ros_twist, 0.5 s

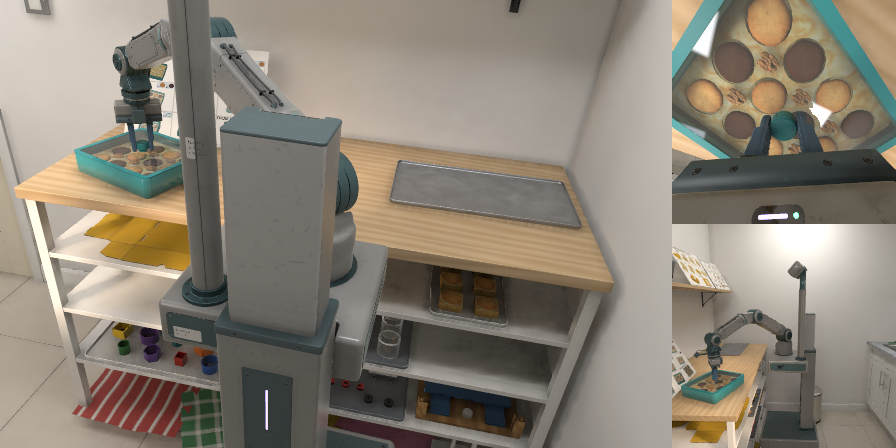R 430 566 73, 1 1 -100, 54 -84 0, 31. Base. Camera -745 -189 630, 85 16 -50, 22 -97 6

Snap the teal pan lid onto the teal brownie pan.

twist: {linear: {x: 0.000, y: 0.000, z: 0.012}, angular: {x: -0.01, y: 0.01, z: 0.00}}
gripper: {position: 0.056}
cmd_vel: {linear: {x: 0.000, y: 0.000}, angular: {z: 0.002}}
